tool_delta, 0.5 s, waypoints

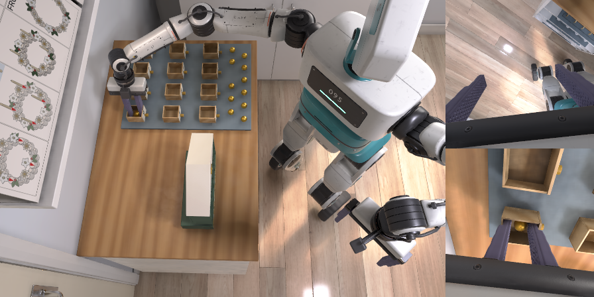R -375 1246 675, -1 97 -23, 100 0 -3, 30. L 309 943 148, 0 100 0, -64 0 77, 128. Base. Camera 2126, -3 92 39, 100 3 0

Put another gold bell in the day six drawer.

R495500480500500500497 L500500500 B500500500
